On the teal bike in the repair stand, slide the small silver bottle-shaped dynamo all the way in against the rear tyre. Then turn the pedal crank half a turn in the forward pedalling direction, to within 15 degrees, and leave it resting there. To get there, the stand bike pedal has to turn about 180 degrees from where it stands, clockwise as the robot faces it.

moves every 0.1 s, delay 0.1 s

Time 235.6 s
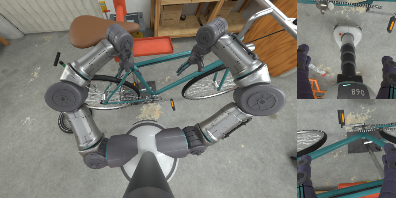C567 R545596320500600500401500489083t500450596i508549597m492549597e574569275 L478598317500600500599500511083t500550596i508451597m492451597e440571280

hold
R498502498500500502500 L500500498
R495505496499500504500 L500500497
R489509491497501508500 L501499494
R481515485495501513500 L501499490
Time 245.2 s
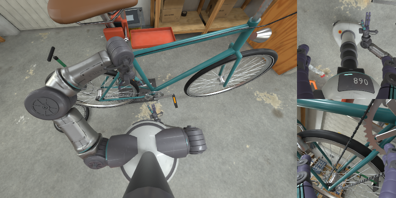C567 R503689312463475589540583540083t500450596i508549597m492549597e563669256 L479598304500600500599500511083t500550596i508451597m492451597e434568274

R588512481488523509500e537479471
R573504481492519507500e530479478
R555499485495514504500e523481484
R537498489497510502500
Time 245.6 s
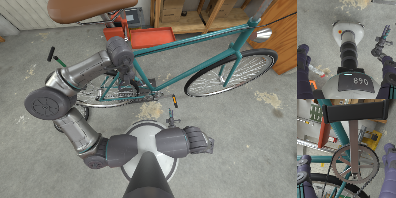C567 R542695304498491600535593509083t500450596i508549597m492549597e579661243 L479598304500600500599500511083t500550596i508451597m492451597e434568274

R519498494
R506499498500502501500
hold
R499500500500500500500
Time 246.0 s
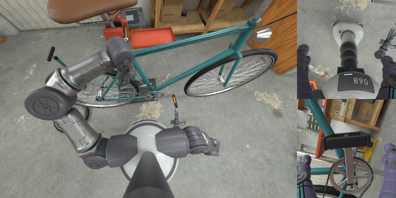C567 R553694301508493599533594504083t500450596i508549597m492549597e584656241 L479598304500600500599500511083t500550596i508451597m492451597e434568274

hold
hold
R500499506
R501498513500500499500e502499512
R502497518e503499515
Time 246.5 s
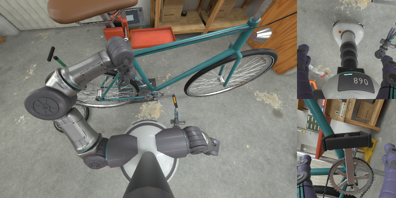C567 R553694303508493599534594504083t500450596i508549597m492549597e583657241 L479598304500600500599500511083t500550596i508451597m492451597e434568275

R502498520e502500514
R501499517e501500513
R500499512e500500510
R500499508
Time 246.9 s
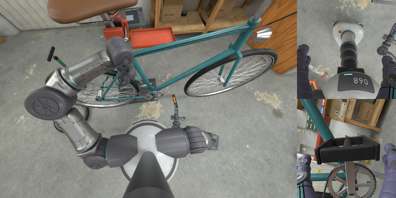C567 R554693310508493599534594504083t500450596i508549597m492549597e584656248 L479598304500600500599500511083t500550596i508451597m492451597e434568274

R500499505
hold
R500500500
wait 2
Rt500502500i500498500m500498500
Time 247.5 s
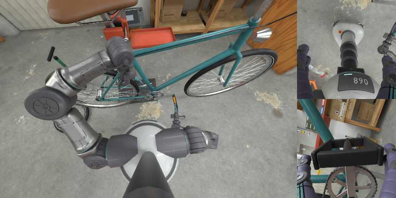C567 R554693312508493599534594504083t500450596i508549597m492549597e584657249 L479598304500600500599500511083t500550596i508451597m492451597e434568274

Rt500505500i500495500m500495500
Ri500495500m500495500
Rt500504500i500495500m500495500
Rt500504500i500495500m500495500
Rt500504500i500495500m500495500
Rt500502501i500498501m500498501
Rt500511503i500492502m500492502
Rt500520502i500485502m500485502
Rt500523502i500482502m500482502
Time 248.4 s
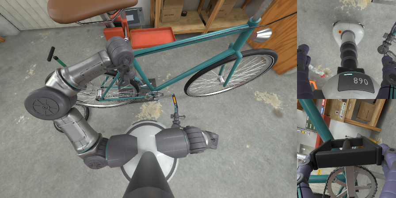C567 R554693312508493599534594504074t500457597i508542597m492542597e584657249 L479598304500600500599500511083t500550596i508451597m492451597e434568274

Rt500523500i500482501m500482501
R501503500500501502500i500481501m500481501
R502507500500502505500
R504514500500505510500t500522501i500482501
R504521501500507515500
